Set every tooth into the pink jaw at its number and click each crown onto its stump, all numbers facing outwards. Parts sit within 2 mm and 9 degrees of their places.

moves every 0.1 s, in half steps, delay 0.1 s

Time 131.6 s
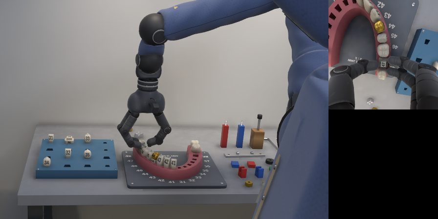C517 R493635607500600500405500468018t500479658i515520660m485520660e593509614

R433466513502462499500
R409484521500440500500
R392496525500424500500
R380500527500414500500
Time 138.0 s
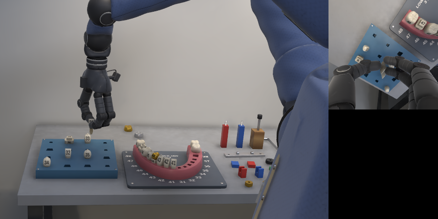C517 R462624608499600501566502425005t500484659i515509659m485515661e567496605

R611504450499492496500
R614504450500490497500
R609502451499490498500
R603502453497492497500
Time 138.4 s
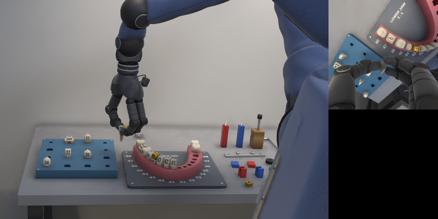C517 R486625598499600501571502429005t500484659i515509659m485515661e590500609

R594502458499492496500
R584502461499494496500e592548513
R578502463499494496500
R575506466499494496500e586542505
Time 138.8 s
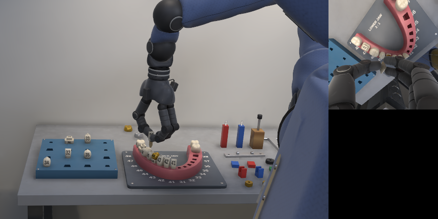C517 R503624590499600501574502433005t500484659i515509659m485515661e604505610

R572506465500494497500e576498480
R565516469500494497500e565476469
R547530475e546496484
R524540486e528528506
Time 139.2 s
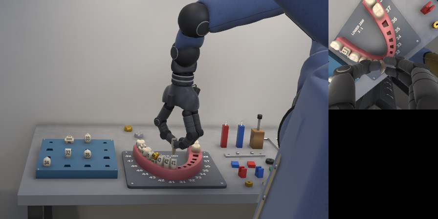C517 R520627583499600501577501437005t500484659i515509659m485515661e619505606

R507538497e517532515
R498526501
R496512498
hold
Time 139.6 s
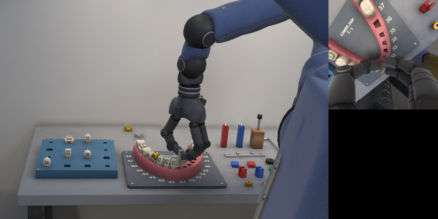C517 R523634582500600501577500436005t500484659i515509659m485515661e618508609

hold
hold
hold
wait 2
R493500498
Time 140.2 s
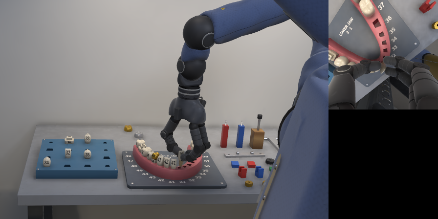C517 R523634582500600501577501436005t500484659i515509659m485515661e618508608

hold
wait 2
R496500498
R494502499498500501500
R493506498
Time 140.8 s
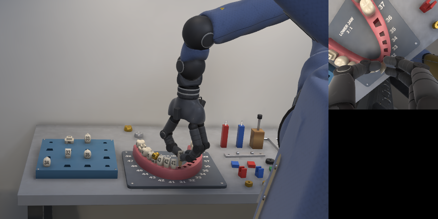C517 R523634582500600501577501436005t500484659i515509659m485515661e618508609

R494510499
R496512498
R496512498
R497510497
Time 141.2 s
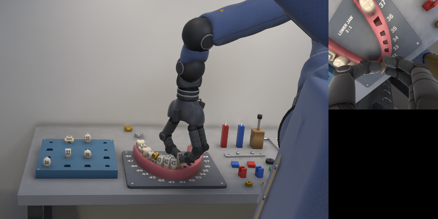C517 R522636582499600500577500437005t500484659i515509659m485515661e618510610

R496510498
R496512498t500503499m500494497
R496512498
R497512500
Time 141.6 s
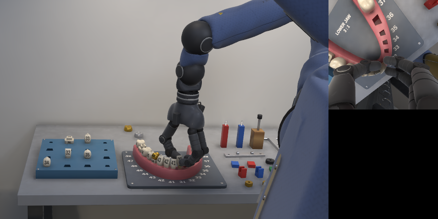C517 R522638582499600500577500437005t500484659i515509659m485515661e617511611

R496512498
R496510498
hold
hold
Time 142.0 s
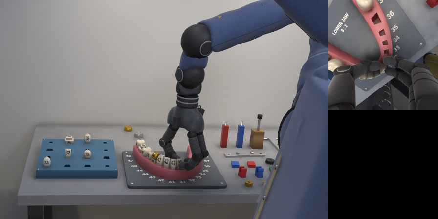C517 R522640582499600500577500437005t500484659i515509659m485515661e616513611

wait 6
Rt500501500m500497499
Rt500499500m500499500
Rt500498500i500502500m500502500
hold
hold
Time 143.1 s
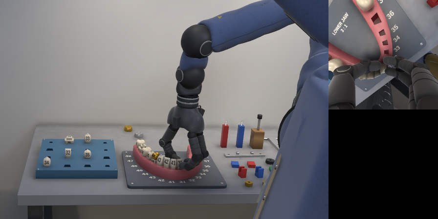C517 R522640582499600500577501437006t500483659i515509659m485515661e617513611

hold
R496498498t500496500i500508501m500505500
R496496498m500506499
R496486498i500507500m500504499
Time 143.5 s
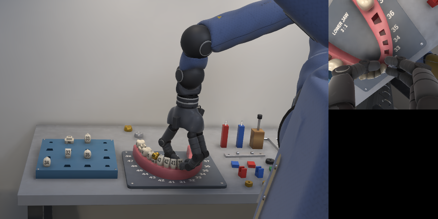C517 R522640582499600500577501437016t500480659i515516660m485520661e616513611

R496466498499502498500t500499499i500504500m500500499
R480454501m500499500
R453458505500502500500
R431472509500504500500
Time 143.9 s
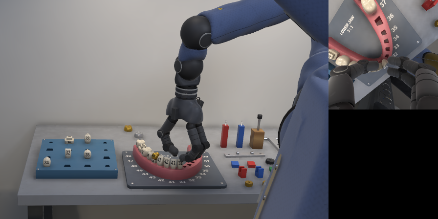C517 R518632582499600500577500436019t500479658i515520660m485520660e614507609

R423488513500506500500e442474498
R423496513500506500500e435466493
R420498513500504500500
R413498513501506502500
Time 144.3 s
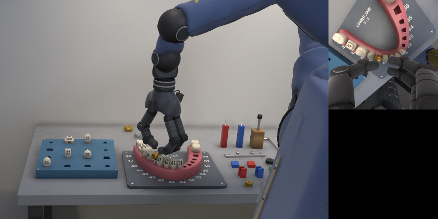C517 R502630585501600500574499433019t500479658i515520660m485520660e596498607

R406500517500508503500
R397500519500508503500
R387500519501508502500
R377498519501508502500
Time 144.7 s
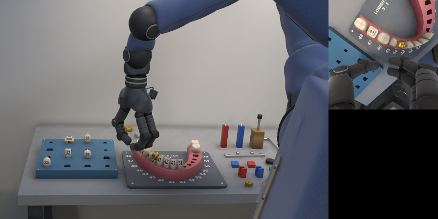C517 R481630589501600500570499429019t500479658i515520660m485520660e575493605

R368498521500508503500
R371500524500508503500
R379500522500510503500
R394504518501510502500e426528498
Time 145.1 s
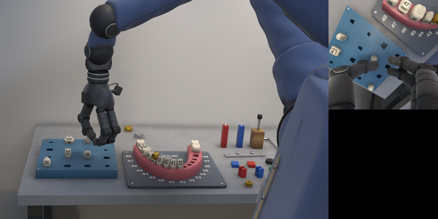C517 R455630593501600499565499424019t500479658i515520660m485520660e550491599

R419516514501508502500e445536508
R443526509500506503500
R469526507
R488522502501502502500
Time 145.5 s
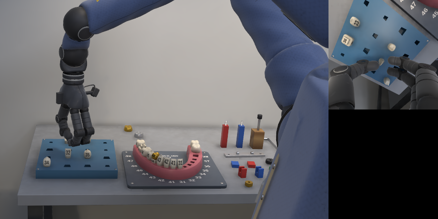C517 R442635596501600499562499422019t500479658i515520660m485520660e539496599

R496514501
R499506498501500502500
R499502498
hold
